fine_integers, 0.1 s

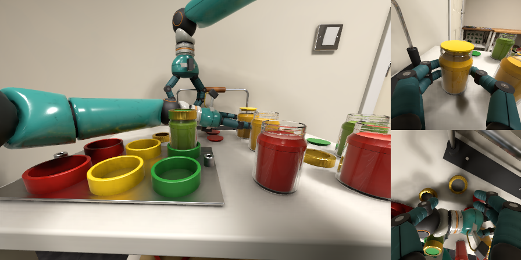R 620 -143 902, 0 0 -100, 14 -99 0, 66, tips 0 -42 142, 12 41 143, -12 41 142. L 513 -302 847, -16 -97 -17, -99 17 0, 51, tips 0 33 144, 12 -34 146, -12 -34 146. Base. Camera 180 -29 927, 92 -31 -25, -32 -95 0
61979,-14268,90247,31311,2262,-31,6598,0,-4185,14157,1152,4115,14268,-1152,4131,14230,51328,-30196,84707,11955,-14180,10121,5059,0,3342,14437,1151,-3428,14637,-1151,-3426,14637,0,0,0

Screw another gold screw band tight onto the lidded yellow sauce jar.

62142,-14107,86747,31352,1910,55,6611,0,-4205,14098,1151,4147,14214,-1151,4122,14239,51350,-30214,84721,11959,-14174,10116,3600,0,-949,12427,1152,270,13430,-1152,273,13341,20,-18,0
